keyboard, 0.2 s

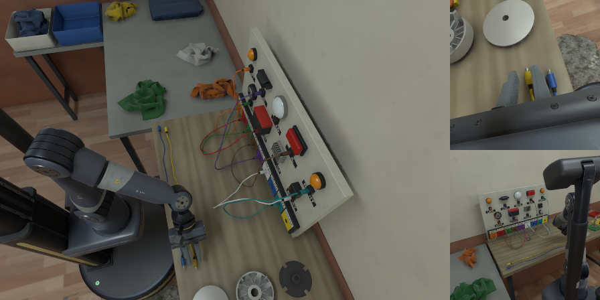R -65 879 110, 20 71 -67, -96 1 -28, 23. Base. Camera 925, 4 86 52, 100 -4 0

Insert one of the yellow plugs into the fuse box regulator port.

> f16
